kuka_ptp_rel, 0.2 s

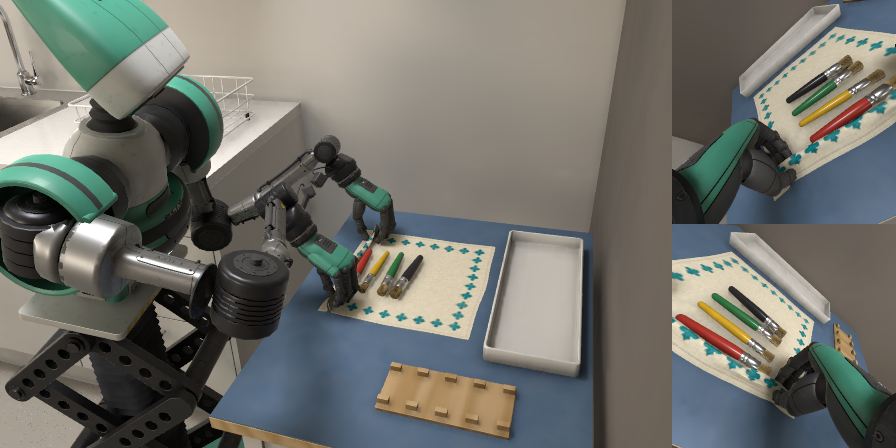R joints 85 5 -98 109 39 -102 113, 389 99 15, 0 1 -100, 98 -18 0, 6, tips 15 33 125, 21 54 125, 4 54 125, -12 52 122, -28 57 109. L joints 3 14 22 129 31 -91 -15, 426 322 15, 0 0 -100, -98 18 0, 14, tips 15 -29 124, 21 -58 125, 4 -57 125, -12 -54 122, -27 -55 109. Torso joints 205. Base. Camera 605 -842 705, -19 85 -49, 98 19 -6

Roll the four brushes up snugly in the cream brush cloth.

R: PTP_REL {A1 0.02, A2 0.06, A3 0.09, A4 -0.26, A5 0.00, A6 0.20, A7 -0.27}
R: GRIP(0.0)
R: SET_thumb({thumb_x 0.0, thumb_y 2.7, thumb_z 0.2})
R: SET_index({index_x 0.0, index_y -2.9, index_z -0.2})
R: SET_middle({middle_x 0.0, middle_y -3.1, middle_z 0.1})
R: SET_ring({ring_x 0.0, ring_y -2.8, ring_z 0.1})
R: SET_little({little_x -0.1, little_y -4.1, little_z 0.0})
L: PTP_REL {A1 0.36, A2 0.09, A3 -0.25, A4 -0.33, A5 -0.13, A6 0.01, A7 0.10}
L: GRIP(5.2)
L: SET_thumb({thumb_x -0.2, thumb_y -2.2, thumb_z 0.2})
L: SET_index({index_x 0.0, index_y 1.9, index_z 0.0})
L: SET_middle({middle_x 0.0, middle_y 2.4, middle_z 0.1})
L: SET_ring({ring_x 0.0, ring_y 3.5, ring_z 0.1})
L: SET_little({little_x 0.0, little_y 3.2, little_z 0.1})
